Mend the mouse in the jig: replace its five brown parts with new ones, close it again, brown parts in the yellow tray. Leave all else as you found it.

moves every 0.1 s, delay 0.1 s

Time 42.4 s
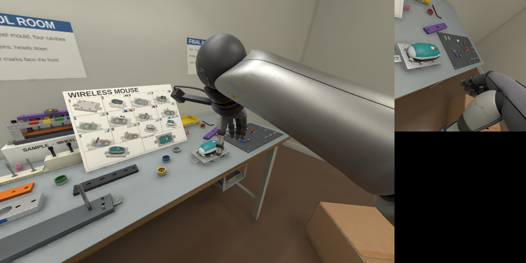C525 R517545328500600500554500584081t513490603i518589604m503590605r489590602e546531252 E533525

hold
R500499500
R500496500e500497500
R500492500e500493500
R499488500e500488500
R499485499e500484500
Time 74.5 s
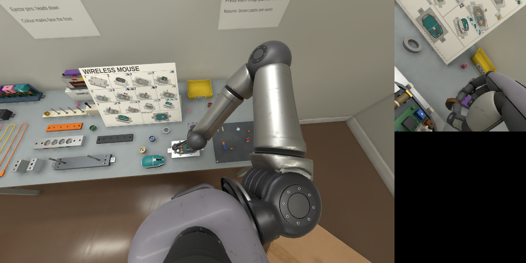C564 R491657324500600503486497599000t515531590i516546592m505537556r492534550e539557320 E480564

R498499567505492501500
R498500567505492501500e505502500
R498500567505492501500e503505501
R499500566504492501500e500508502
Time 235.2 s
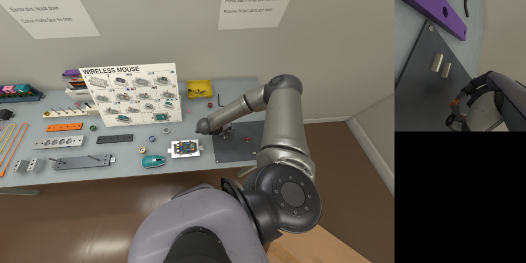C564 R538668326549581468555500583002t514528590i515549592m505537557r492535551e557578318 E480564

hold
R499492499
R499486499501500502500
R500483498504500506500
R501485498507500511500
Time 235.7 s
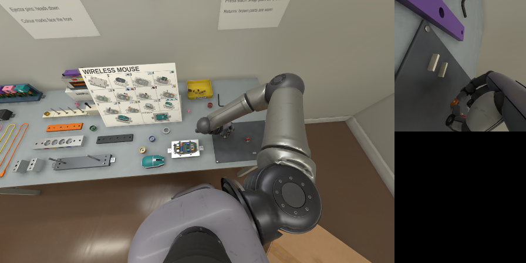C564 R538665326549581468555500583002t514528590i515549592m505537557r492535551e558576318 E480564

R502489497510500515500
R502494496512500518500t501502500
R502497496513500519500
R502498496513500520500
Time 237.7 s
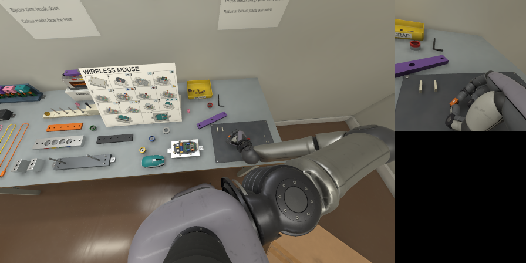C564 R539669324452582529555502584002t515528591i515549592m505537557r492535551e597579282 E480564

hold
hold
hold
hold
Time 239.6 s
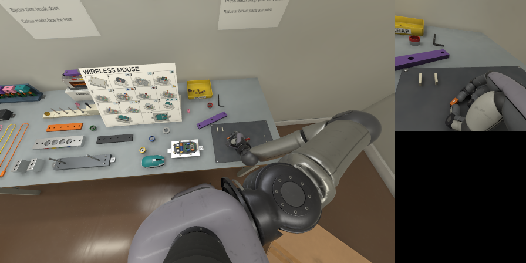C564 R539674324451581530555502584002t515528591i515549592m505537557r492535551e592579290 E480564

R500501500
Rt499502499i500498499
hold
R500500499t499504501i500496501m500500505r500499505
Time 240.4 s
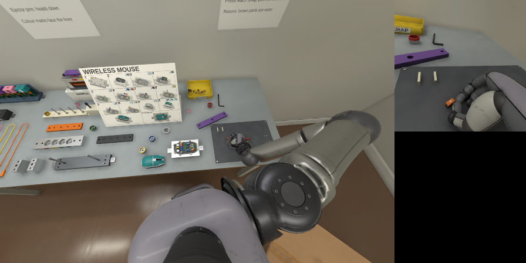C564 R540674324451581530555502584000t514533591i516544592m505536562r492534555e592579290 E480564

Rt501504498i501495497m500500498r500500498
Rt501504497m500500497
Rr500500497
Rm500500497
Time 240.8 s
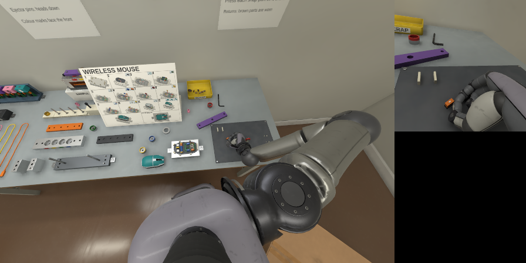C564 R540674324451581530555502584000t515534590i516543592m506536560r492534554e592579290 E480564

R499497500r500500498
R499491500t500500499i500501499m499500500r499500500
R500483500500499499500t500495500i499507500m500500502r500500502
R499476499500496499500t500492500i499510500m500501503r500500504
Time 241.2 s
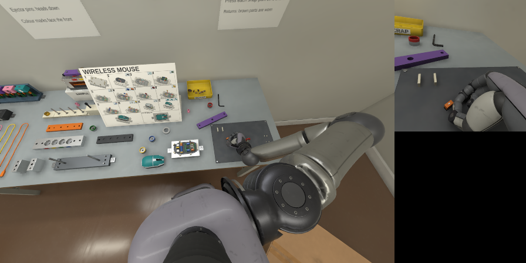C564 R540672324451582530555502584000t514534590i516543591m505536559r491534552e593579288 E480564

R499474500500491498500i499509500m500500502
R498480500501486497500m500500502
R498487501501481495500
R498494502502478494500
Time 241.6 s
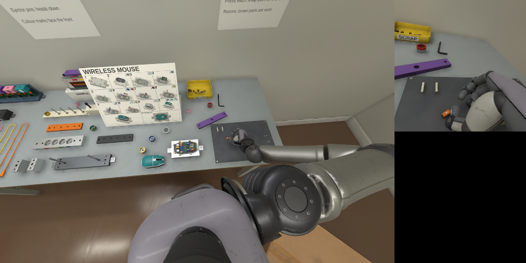C564 R539665324450583525545500589006t514526590i515553591m505536561r492534556e601580269 E480564

R498498502502477494500m500500501
R499499502502477494500
R499499501502477494500
R498498501503477494500
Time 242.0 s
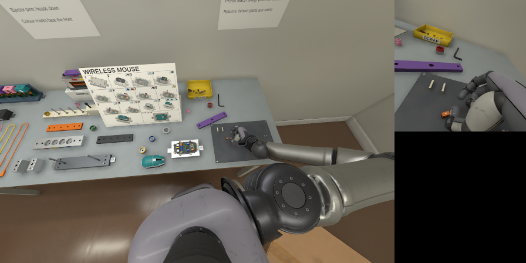C564 R539664324451586513519496598006t514526590i515553591m505536562r492534556e603579263 E480564

R498499501503477495500
R498499501504478495500
R498499501504478495500
R498498501504478495500
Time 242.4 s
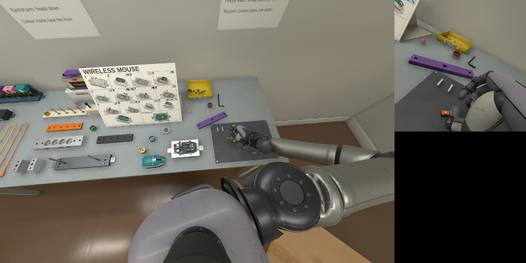C564 R539664324454589503491492599006t514526590i515553591m505536562r492534556e603577263 E480564

R498499501504477496500
R498499501505477496500
R497499501505478496500
R498499500505478497500
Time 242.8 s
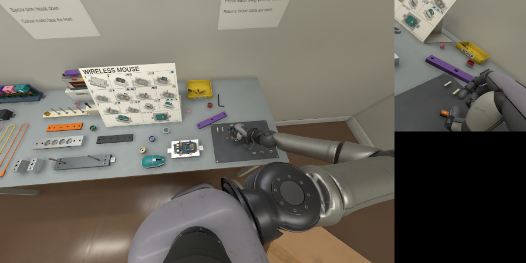C564 R539664324459591496463487592006t514526590i515553591m505536562r492534556e603577264 E480564

R498499500505478497500
R498498500506478498500
R497498500506478497500
R497499501505478497500
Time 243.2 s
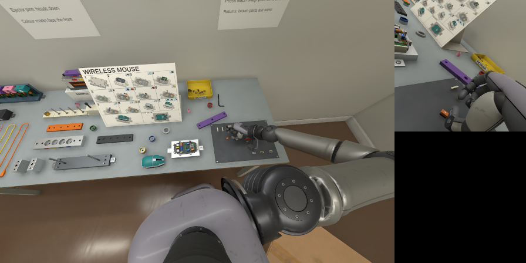C564 R538664324464593492440483578006t514526590i515553591m505536562r492534556e602580264 E480564

R497499501504478497500
R498499501503478496500
R498499501503478496500
R497500500503478495500
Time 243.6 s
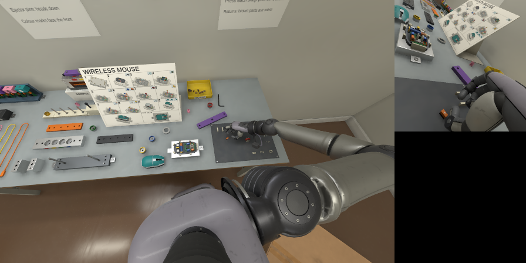C564 R538663324470595488420482558006t514526590i515553591m505536562r492534556e601581268 E480564

R497500500503477495500
R497500500504477495500
R497500500504478496500
R497500500504478497500
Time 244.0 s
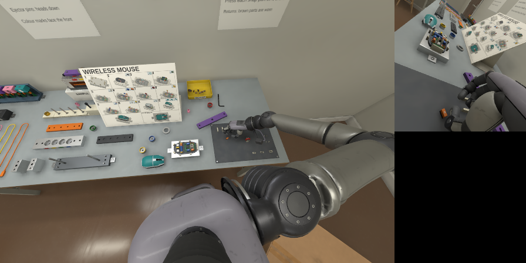C564 R538664324480597485407485533006t514526590i515553591m505536562r492534556e599579275 E480564

R498499500504478497500
R498499500505477497500
R498500499505478497500
R497500499505478497500
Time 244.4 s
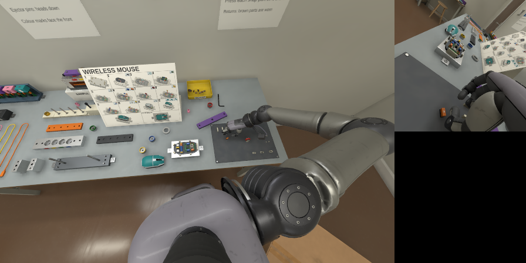C564 R537664324487598486401488506006t514526590i515553591m505536562r492534556e596577283 E480564

R497500499505478497500
R498500500506477498500
R498500499506477499500
R498500499505477499500
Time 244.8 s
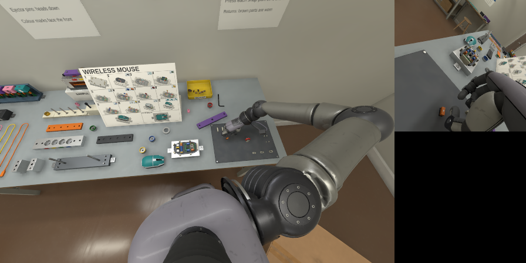C564 R537664324493599490403491478006t514526590i515553591m505536562r492534556e593574289 E480564

R498500499505478499500
R498503499505479500500
R498507499505481500500
R498511499504486500500
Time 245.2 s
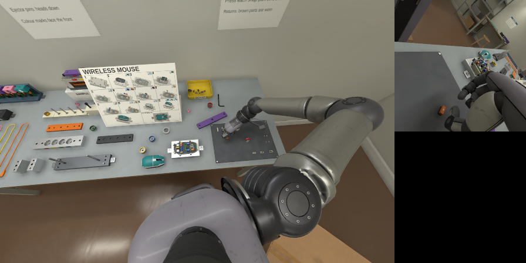C564 R537665324495600495412493453006t514526590i515553591m505536562r492534556e589573295 E480564

R499513499502492500500
R499509499
R500504499500499500500
R499500499
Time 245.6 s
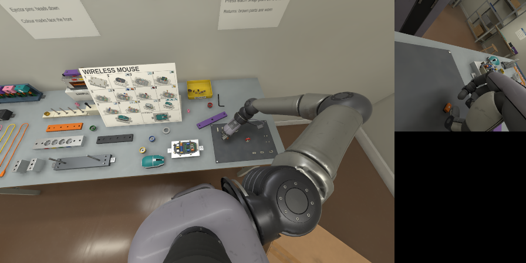C564 R536669324496600497417494444006t514526590i515553591m505536562r492534556e586574299 E480564

hold
hold
R499505500501499500500
R499510500
R499512500
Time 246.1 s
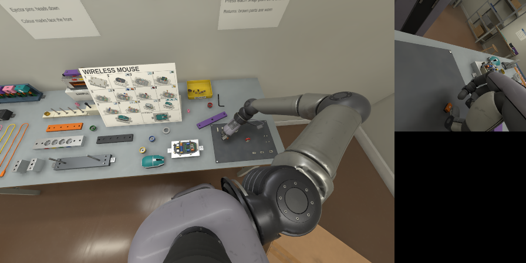C564 R536670324495600497418495443006t514526590i515553591m505536562r492534556e585574299 E480564

R500509500
R499505500
hold
hold
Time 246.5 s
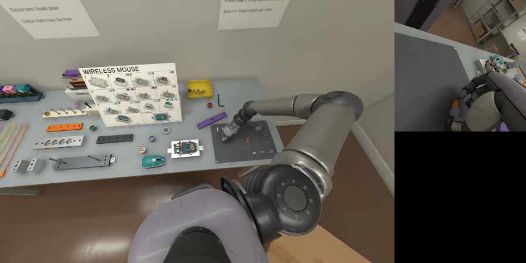C564 R536673324495600497418495443006t514526590i515553591m505536562r492534556e584575301 E480564

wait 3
R500499499
hold
hold
Rt500505500i500495500
hold
hold
Rt500500501i500497500
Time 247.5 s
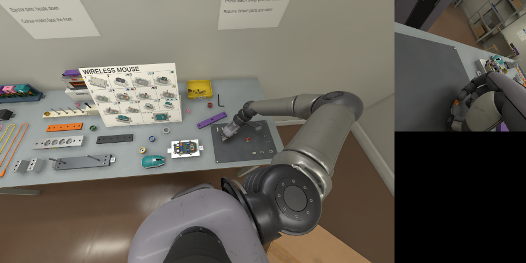C564 R536673324495600497418495443002t514529590i515550592m505536562r492534556e584575301 E480564

Rt500500499i500498499m500500499r500500499
Rm500500498r500500497
R500498500t501502498i501497498m500500497
R500493499m500500497
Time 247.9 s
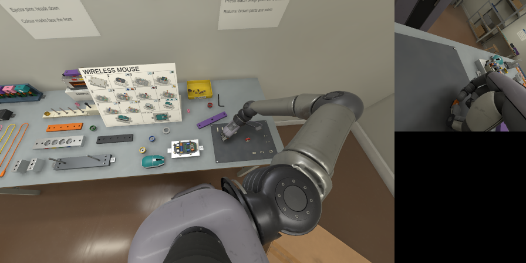C564 R536673324495600497418495443002t514528590i515550592m505536562r492534555e584575301 E480564

R500491499r500500498
Rt500503499m500500498
Rr500501498
hold
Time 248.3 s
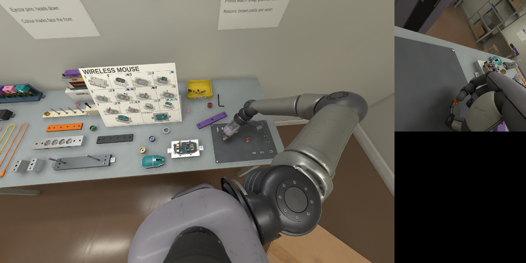C564 R537671324495600498418495443002t515528590i516549591m505536559r492534552e585574300 E480564

hold
R497492499
R494485498500501499500
R480478496500506499500
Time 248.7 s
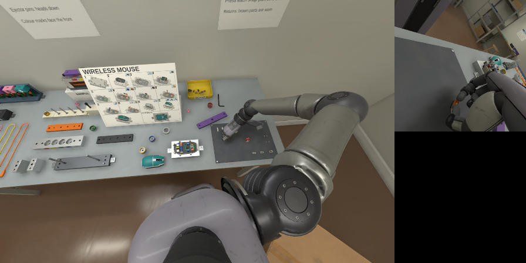C564 R536670324495600497418495443002t515528590i516549591m505536558r492535551e585574299 E480564

R465476492499511499500
R449480489499516499500e497494503
R439487487498519499500e489493512
R434491486498521499500
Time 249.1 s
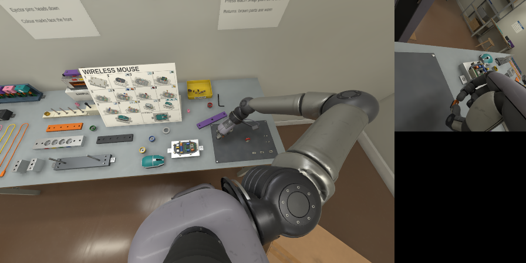C564 R526663322497600497412496452002t515528590i516549591m505536558r492535551e586571298 E480564

R433493486498521500500
R436495487498521500500
R441497487498519500500
R454500490499515500500
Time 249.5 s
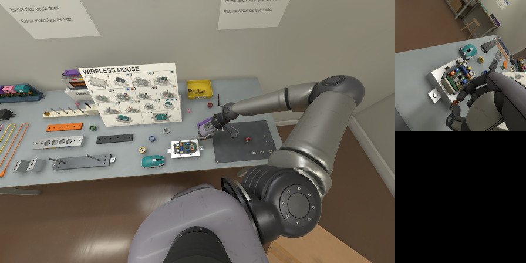C564 R504660317497600496403496476002t515528590i516549591m505536558r492535551e577567307 E480564

R468503493499510500500
R483503496
hold
R498500499
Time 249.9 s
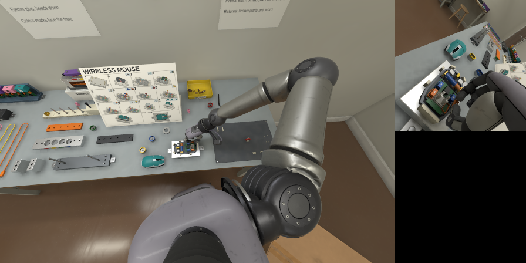C564 R492661314497600495401496489002t515528590i516549591m505536558r492535551e564563314 E480564

hold
hold
R499503500500502499500
R499507500
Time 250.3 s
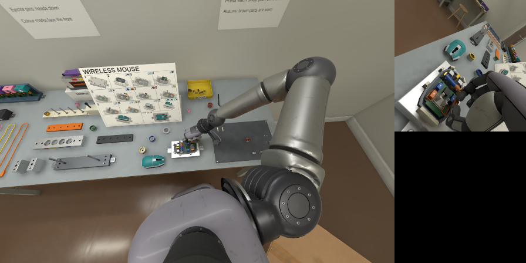C564 R491661314497600494401496490002t515528590i516549591m505536558r492535551e563563315 E480564

R499511500500502499500
R499512500501501499500
R500510500
R500507499
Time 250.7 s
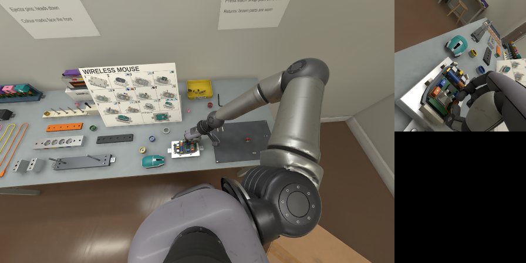C564 R491665314498600495400497493002t515528590i516549591m505536558r492535551e562564316 E480564

hold
R499501500
hold
hold
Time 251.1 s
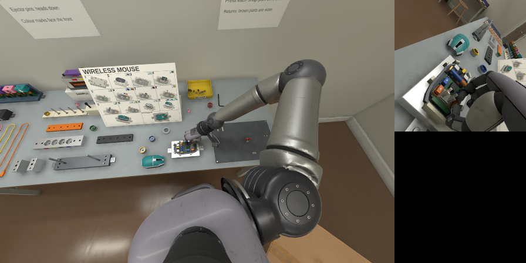C564 R491666314498600495400497493002t515528590i516549591m505536558r492535551e561566316 E480564

Rt501502499i500498500
Rt500501500i500499500
Rt500499500i500501500
R500498499t500499500i500502500
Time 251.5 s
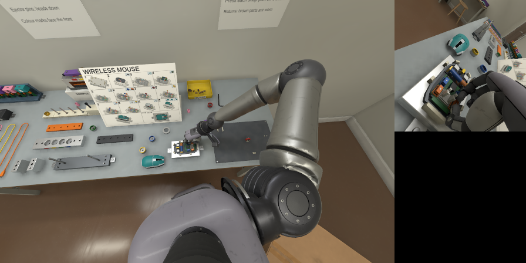C564 R491666314498600495400497492002t515528590i516549591m505536558r492535551e561566316 E480564

R500495499
R502495500501500499500
R504496500502499498500m500500502r500499502
R506498500503498498500m500500503r500499503
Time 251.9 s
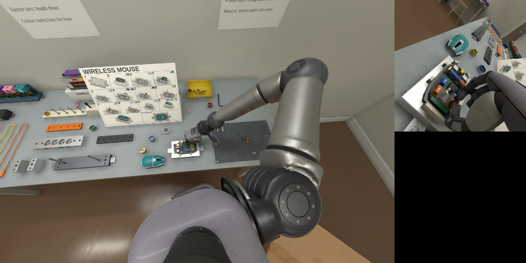C564 R491665314498600496400498493004t515527590i516551591m505536558r492535551e561564316 E480564

R506500500504498498500i499501500m500500504r500499504
R504503500503498499500
R502507499
R500510499
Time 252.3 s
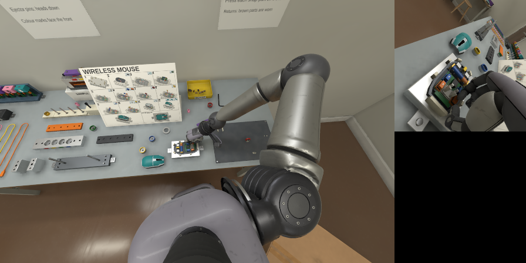C564 R493666315500600500400500490005t515527590i515552591m506536562r492534555e560562316 E480564

R500511499
R501510499
R502509499i499502504
R502508499i499503505
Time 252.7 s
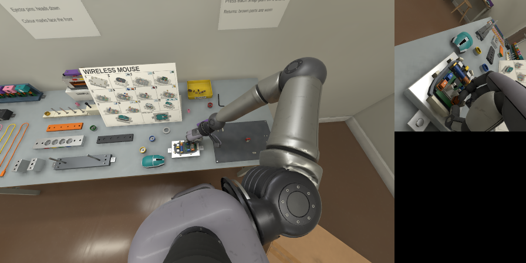C564 R493667315499600500401499490004t515527590i516550588m506536562r492534555e561564317 E480564

R502507499i499504506
R502503499i499504507
R503499499i499505507
R502495499i498505507
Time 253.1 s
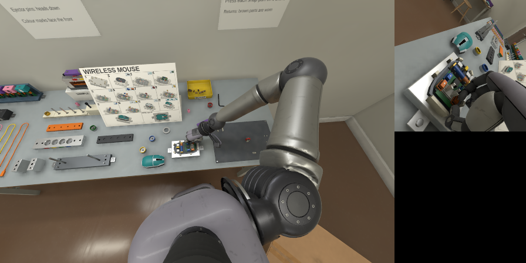C564 R493667315499600500401499490004t515527590i516550589m506536562r492534555e561564317 E480564

R501493499i498505506
R500494499
Ri499504502
Ri500501500
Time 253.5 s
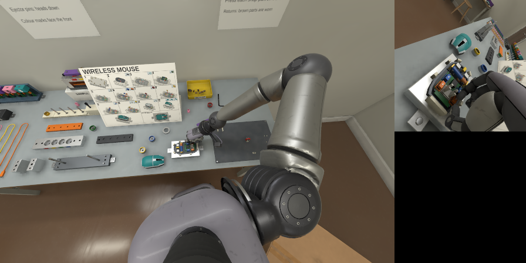C564 R493664315500600500401500490006t515527590i514555596m506536562r492534555e561562316 E480564

Ri501498497
Ri501497496
R500498499t500501500i501497497
R500494499500501500500i500498498
R502489499500503500500
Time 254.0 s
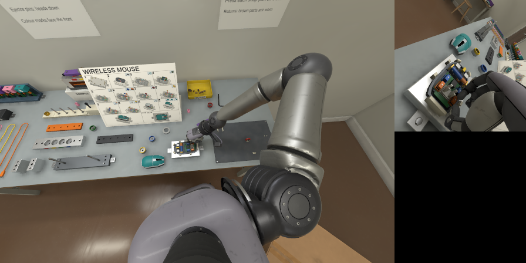C564 R494664314500600500401500490005t515527590i515553592m506536562r492534555e561561316 E480564

R506489500500507500500
R512491501500512500500
R518495501500518500500
R522498502500521500500
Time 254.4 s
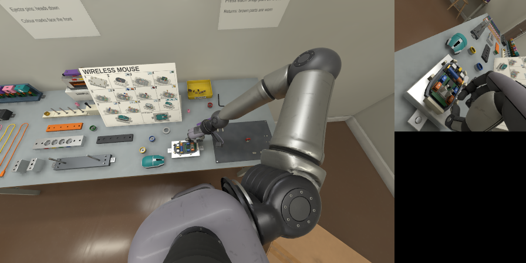C564 R496661315500600499400500497004t515527590i515552592m506536562r492534555e562557314 E480564

R523499502500523500500
R524500502500523499500
R524500501500524499500
R524500501500524499500
